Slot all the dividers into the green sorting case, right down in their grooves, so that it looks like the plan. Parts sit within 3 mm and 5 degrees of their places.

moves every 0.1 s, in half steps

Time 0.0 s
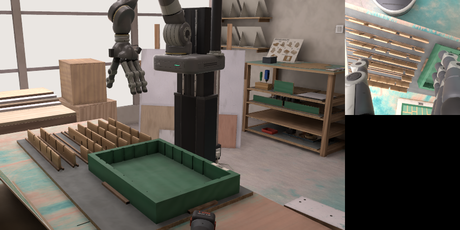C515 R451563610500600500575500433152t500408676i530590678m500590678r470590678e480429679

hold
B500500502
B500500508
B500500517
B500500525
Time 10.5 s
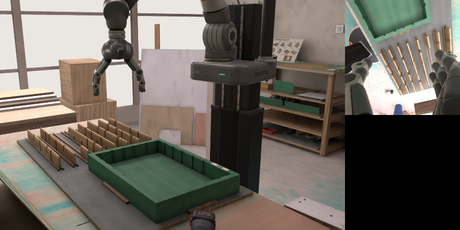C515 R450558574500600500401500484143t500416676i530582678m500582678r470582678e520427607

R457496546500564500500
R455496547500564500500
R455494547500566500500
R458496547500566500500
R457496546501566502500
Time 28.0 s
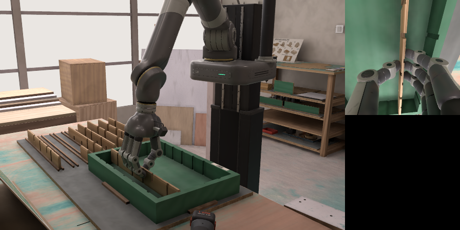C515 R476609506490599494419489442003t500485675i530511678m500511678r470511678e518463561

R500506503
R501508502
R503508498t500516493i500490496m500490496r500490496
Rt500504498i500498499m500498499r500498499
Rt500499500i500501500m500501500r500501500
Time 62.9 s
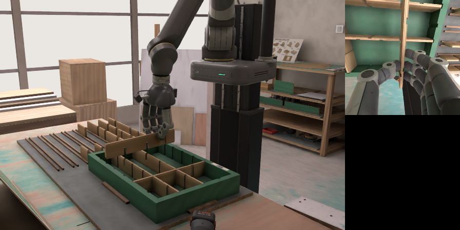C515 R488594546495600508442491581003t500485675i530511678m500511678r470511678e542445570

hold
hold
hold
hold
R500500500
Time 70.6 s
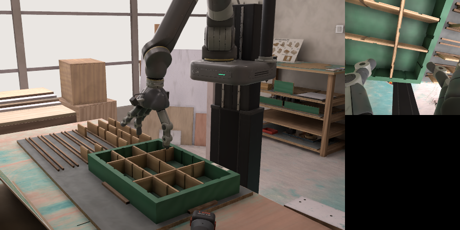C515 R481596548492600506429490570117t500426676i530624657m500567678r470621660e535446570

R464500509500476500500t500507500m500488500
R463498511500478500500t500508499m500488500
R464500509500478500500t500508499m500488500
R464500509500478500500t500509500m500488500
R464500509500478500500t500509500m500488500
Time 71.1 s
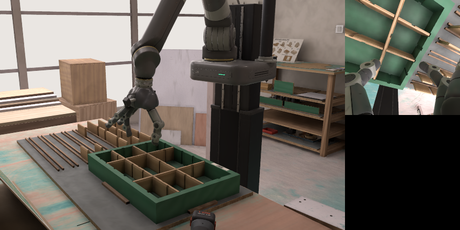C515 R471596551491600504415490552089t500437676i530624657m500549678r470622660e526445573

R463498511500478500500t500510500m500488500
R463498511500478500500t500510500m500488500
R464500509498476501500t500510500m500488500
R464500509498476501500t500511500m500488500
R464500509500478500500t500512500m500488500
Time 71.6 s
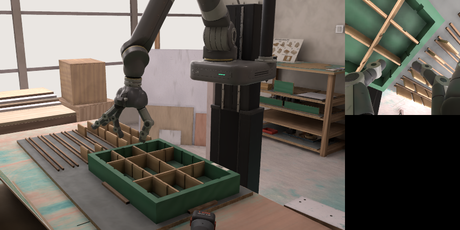C515 R461596553490599502406490532057t500450676i530624657m500531678r470622660e517446577

R463500511500478500500t500512500m500489500
R463500511500478500500t500512500m500495500
R463500511500478500500t500512500m500495500
R464500509500478500500t500512500
R464500509500478500500t500512500m500498500
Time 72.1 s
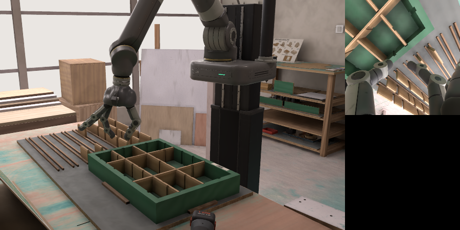C515 R451596556490599500401490511030t500467676i530624657m500520678r470622660e509447581

R464500509500476500500t500506500m500498500
R463500511501476502500t500507497i500498501m500487495r500501499
R464498509500478503500t500505500i500500499m500500499r500503497
R464498509498478501500t500508498i500499500m500491497r500502498
R463500511500478500500t500498501i500504497m500507502r500503497
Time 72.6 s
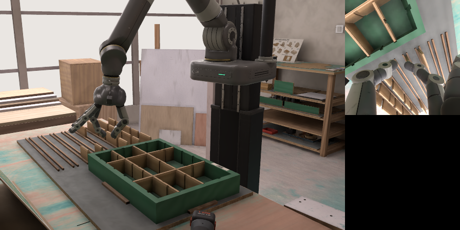C515 R441596558489599498401489488013t500477675i530619662m500514676r470621661e501448586

R463500511500478500500t500501500m500502501r500504496
R464500509500478500500t500500501i500503497m500507502
R464500509500476500500i500505496
R464500509500476500500
R463500511498478501500i500505496
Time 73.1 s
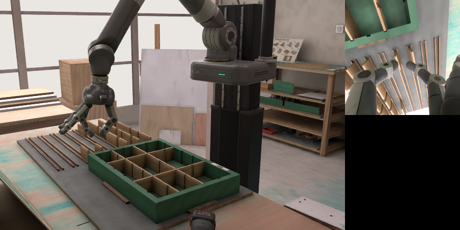C515 R431596561490599496406490466017t500478676i530621660m500519678r470620661e493451592

R463500511498478501500i500504496
R464500509500478500500i500502498
R464500509500478500500
R466502508500478500500
R472506509500482500500
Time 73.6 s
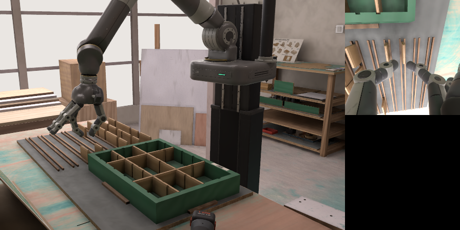C515 R421596563491599494416489447017t500478676i530625657m500519678r470620661e485454598

R479512506498488501500
R488518504498494501500
R496520501
R500522500
R502520499
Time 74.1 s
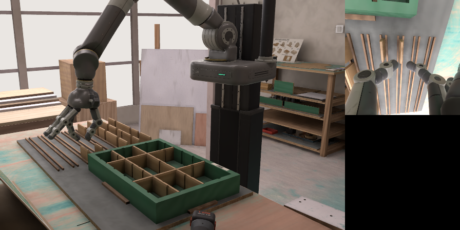C515 R418601564491599493419489442017t500478676i530625657m500519678r470620661e481458599

R500510500
R500502500
hold
hold
R500510500
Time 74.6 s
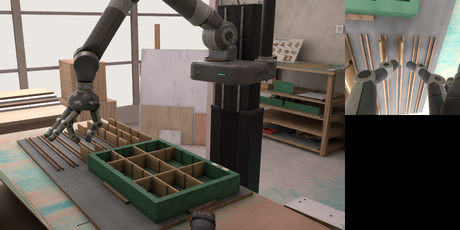C515 R418603564491599493419489442017t500478676i530625657m500519678r470620661e481459599

R500518500
R499526498
R499528498t500502500m500498500
R500526500t500505498i500498502m500492497r500503497
R500522500t500503500i500500499m500498500r500505496
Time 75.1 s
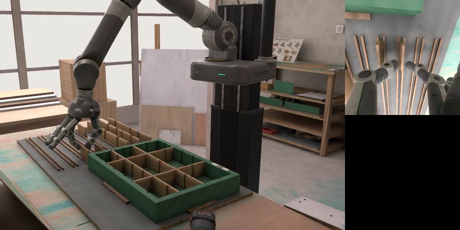C515 R417610564491599493419489442011t500481675i530624657m500515676r470620661e478463597

R500516500t500504500i500500499m500497501
R500512500i500501499
Rt500503501m500497501
Rt500504500m500495500
Rt500504500m500495500
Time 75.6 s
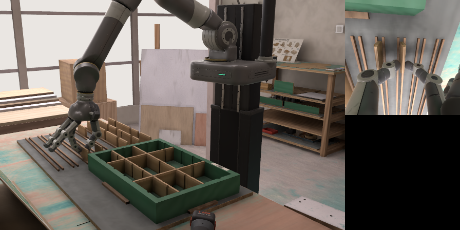C515 R417612563491599493419489442006t500484676i530625657m500514679r470623659e477465597

Rt500506497i500498502m500490495r500501499
R500498500t500516492i500493506m500475486r500498502
R500488500t500525486i500493506m500462476r500494505
R500474500t500525486i500492506m500462476r500491507
R500448500t500525487i500492506m500461477r500491507
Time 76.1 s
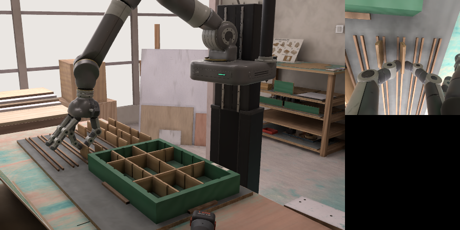C515 R418608564491599493419489442002t500486675i530617664m500512677r470614666e478463597

R502424499i500492506r500494505
R505416494502502499500i500492505r500497502
R513426485502508499500i500492505
R531452461500520500500i500492505r500498501
R550478437500530500500i500492505r500497502
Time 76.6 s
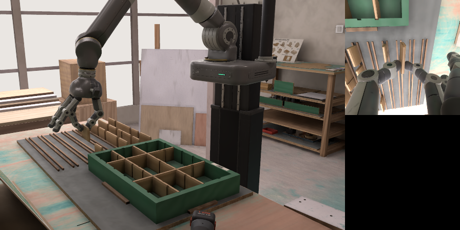C515 R422590558490599494413488451002t500486675i530605671m500512677r470608670e488451597

R570494417502540499500i500492505r500497502
R576498405503546500500i500494503r500497502
R580500401501548502500
R580500401500546500500r500499500
R579500402500546500500i500498500
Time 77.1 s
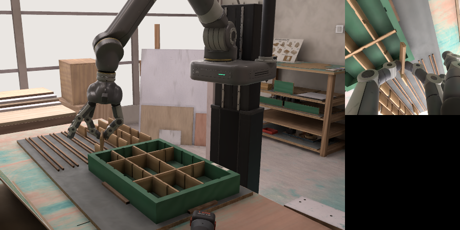C515 R444589532489599499401489493002t500486675i530597675m500512677r470604672e507452577

R579500402501548502500
R580500401501548502500i500498501r500496502
R582500403500546500500
R577500403500546500500r500495503
R577500403500548500500
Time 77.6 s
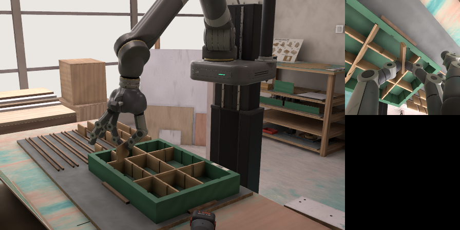C515 R466589506489599505408488537002t500486675i530595676m500512677r470600674e527460560

R579502402500548500500
R580502401498546501500
R579500402498546501500
R575500407500544500500
R562504423500538500500
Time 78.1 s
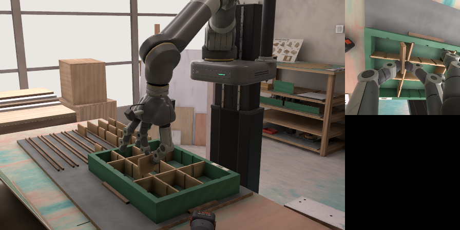C515 R488590480492599510433487573002t500486675i530595676m500512677r470599675e541476549

R548510441500528500500
R527514467498516501500
R512518486497506500500
R502520496499502498500
R497520500
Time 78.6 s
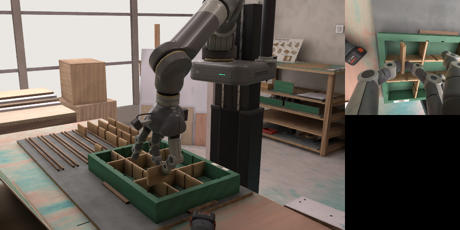C515 R494594473493599511442487580002t500486675i530595676m500512677r470599675e543485545

hold
R500502500
hold
hold
hold
R500502500498500501500
